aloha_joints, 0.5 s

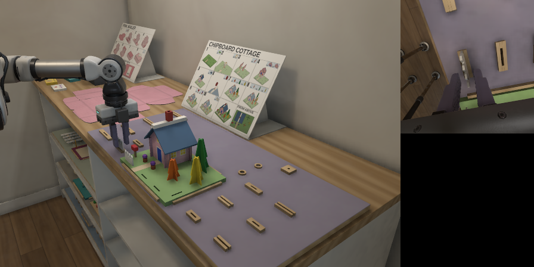R joints -94 88 92 126 93 89 58, 574 202 50, 0 0 -100, 100 1 0, 22. Torso joints 633. Base. Camera 270 -667 481, 51 75 -42, 82 -57 -1
[-1.642, 1.535, 1.609, 2.192, 1.618, 1.559, 1.009, 0.20, 0.633, 0.000, 0.000, 0.000]

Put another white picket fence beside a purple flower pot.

[-1.642, 1.542, 1.596, 2.193, 1.604, 1.565, 1.008, 0.00, 0.633, 0.000, 0.000, 0.000]
